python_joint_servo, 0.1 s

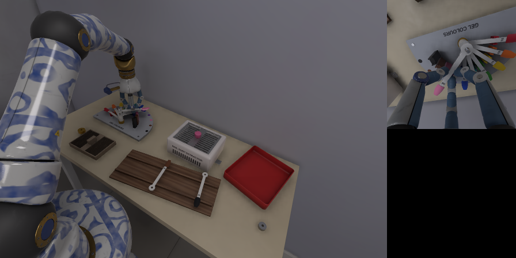R joints -48 49 -5 67 1 64 -17, 479 405 832, 2 -3 -100, 48 88 -2, 11, tips 0 -14 148, 11 7 146, -11 7 147. Torso joints 442. Base. Camera 150 -260 1323, 57 52 -64, 72 -69 9
arm.servo_j([-0.829, 0.858, -0.081, 1.176, 0.026, 1.116, -0.304])
arm.gripper.move(0.011)
arm.move_thumb(0.000, -0.014, 0.148)
arm.move_index(0.011, 0.007, 0.146)
arm.move_middle(-0.011, 0.007, 0.147)
torso.move(0.442)
base.move(0.000, 0.000, 0.000)

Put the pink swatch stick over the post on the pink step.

arm.servo_j([-0.833, 0.875, -0.083, 1.171, 0.024, 1.112, -0.294])
arm.gripper.move(0.008)
arm.move_thumb(0.000, -0.012, 0.148)
arm.move_index(0.011, 0.006, 0.146)
arm.move_middle(-0.011, 0.006, 0.147)
